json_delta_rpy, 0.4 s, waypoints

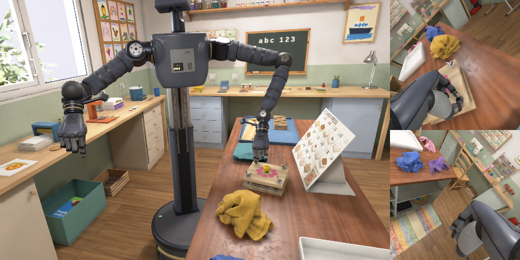R 578 -445 294, 0 -1 -100, 100 0 0, 0, tips 21 44 80, 17 48 125, 6 43 74, -10 40 66, -22 39 60. L 410 282 72, 0 1 -100, -83 56 0, 4, tips 16 -33 124, 16 -59 124, 6 -44 71, -10 -40 63, -21 -39 56. Base. Camera 1393 -238 629, -92 20 -34, 23 97 -5

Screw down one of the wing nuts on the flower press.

{"right": {"position": {"x": -0.2, "y": -0.5, "z": -0.1}, "rotation": {"roll": 0.2, "pitch": -0.2, "yaw": 0.8}, "thumb": {"thumb_x": -0.1, "thumb_y": -0.1, "thumb_z": -0.1}, "index": {"index_x": -0.2, "index_y": -0.2, "index_z": 0.2}, "middle": {"middle_x": -0.1, "middle_y": 0.4, "middle_z": -0.4}, "ring": {"ring_x": -0.2, "ring_y": -0.6, "ring_z": 0.7}, "little": {"little_x": 0.1, "little_y": 0.0, "little_z": -0.1}}, "left": {"position": {"x": -1.0, "y": -0.8, "z": 0.8}, "rotation": {"roll": -0.3, "pitch": 0.2, "yaw": -53.7}, "grip": 0.02, "thumb": {"thumb_x": -1.0, "thumb_y": -1.3, "thumb_z": 0.3}, "index": {"index_x": -0.1, "index_y": 0.9, "index_z": -0.8}, "middle": {"middle_x": 0.1, "middle_y": -0.1, "middle_z": -3.0}, "ring": {"ring_x": 0.0, "ring_y": -1.1, "ring_z": -3.0}, "little": {"little_x": 0.0, "little_y": -1.0, "little_z": -2.0}}, "base": {"forward": 0.0, "left": 0.1, "turn_left": 0.0}}
